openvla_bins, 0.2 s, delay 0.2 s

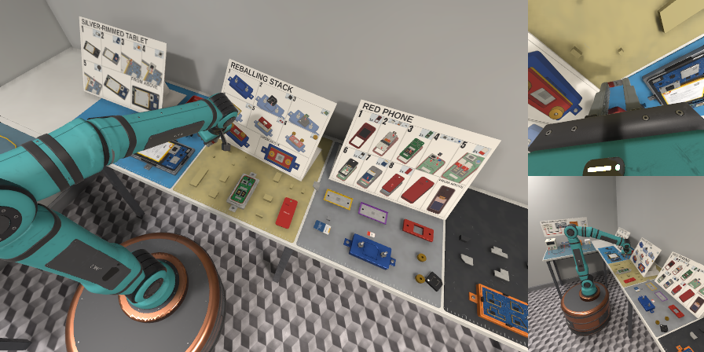R -201 -132 967, -31 29 91, -74 53 -42, 24. Camera 780, 6 -57 -82

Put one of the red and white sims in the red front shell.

137 140 121 124 161 179 50
